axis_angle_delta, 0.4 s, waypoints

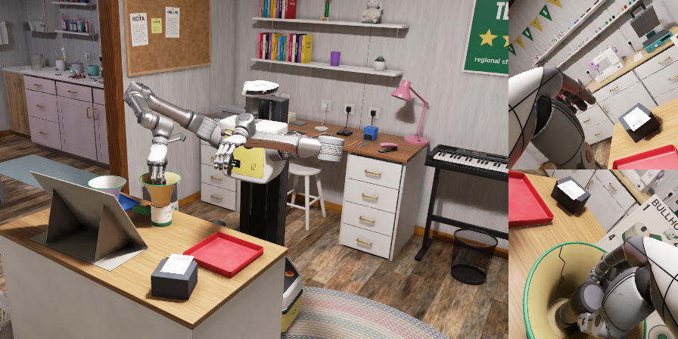R 616 -112 182, 0 -1 -100, 93 37 0, 34, tips 15 26 134, 25 77 135, 6 75 134, -11 46 60. L 624 188 298, 49 9 -87, -85 -15 -50, 93, tips 10 3 134, 25 -106 136, 7 -105 135, -11 -107 131. Base. Camera 2044 1039 881, -84 -43 -33, -46 88 3

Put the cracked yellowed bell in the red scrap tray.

right position: 0.0 0.0 1.8; rotation: 0.44 0.32 0.84 1.0; gripper: 1.9; thumb: 0.4 3.9 -1.5; index: -0.2 -2.0 -0.6; middle: 0.0 -1.9 -0.6; ring: 0.0 -0.1 0.0
left position: 0.1 0.1 0.0; rotation: -0.41 0.57 -0.71 0.4; gripper: 9.3; thumb: 0.0 0.0 0.0; index: 0.0 -0.1 0.0; middle: 0.0 0.0 0.0; ring: 0.0 -0.1 0.0
base: 0.0 0.1 0.0
